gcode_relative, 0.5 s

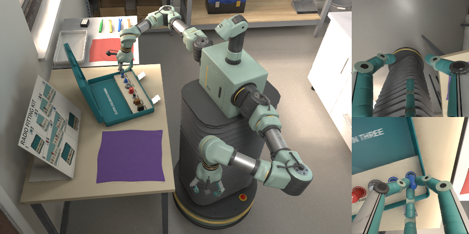R 370 -531 76, 17 -14 -98, -73 -68 -3, 11, tips 0 -10 146, 16 9 146, -11 7 146. L 354 385 174, 0 0 -100, 100 -10 0, 64, tips 0 40 147, 34 -20 147, -34 -20 147. Base. Camera 760 909 1259, -31 -61 -73, -90 44 2

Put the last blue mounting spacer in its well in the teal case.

T1 G91 G1 X-0.3 Y-0.5 Z-8.6 A-0.5 B-0.1 C0.0 S0.0
T2 G91 G1 X0.0 Y0.0 Z0.0 A0.0 B0.0 C0.0 S64.4
